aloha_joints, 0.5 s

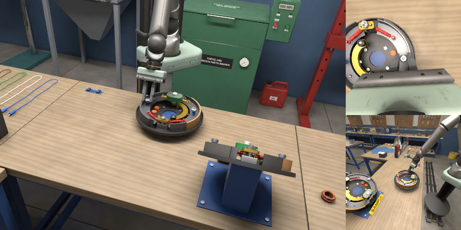R joints 35 26 -7 123 -13 7 23, 414 -349 895, 26 -33 -91, -78 -63 0, 20. Torso joints 511. Base. Camera 1275 -892 1507, -65 51 -56, 58 81 7
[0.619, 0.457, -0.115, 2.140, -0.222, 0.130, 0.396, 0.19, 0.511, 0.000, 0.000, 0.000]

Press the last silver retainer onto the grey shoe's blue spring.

[0.621, 0.454, -0.112, 2.139, -0.221, 0.138, 0.395, 0.32, 0.511, 0.000, 0.000, 0.000]
